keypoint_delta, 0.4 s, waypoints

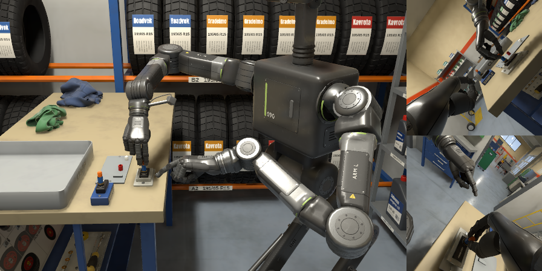R -181 510 1069, -1 100 1, 4 1 -100, 3, tips 15 38 124, 24 56 126, 6 56 125, -10 41 57, -22 41 52. L -67 519 910, -55 82 -15, 83 53 -17, 0, tips 32 -78 95, 29 -110 122, 5 -40 64, -10 -38 59, -22 -37 55. Base. Camera 580, 0 37 93, 100 -1 0

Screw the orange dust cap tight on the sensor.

R500500500513500492492500507t501508497i499496499m500496498r500502499l500501499 L500500500t500500500i500500500m500500500r500499500l500500500 B500500500
